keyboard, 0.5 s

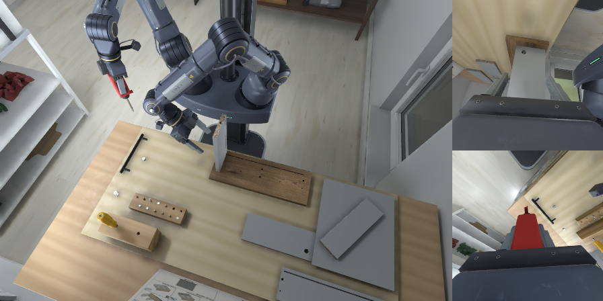R -394 695 683, -11 99 -6, 56 1 -83, 42. L -97 823 529, 65 73 -20, 26 4 97, 82. Base. Camera 988, -1 86 51, 100 2 0

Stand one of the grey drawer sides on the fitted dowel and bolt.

R> x10 L> a57 f24 w2 k1 q5 j19 x53
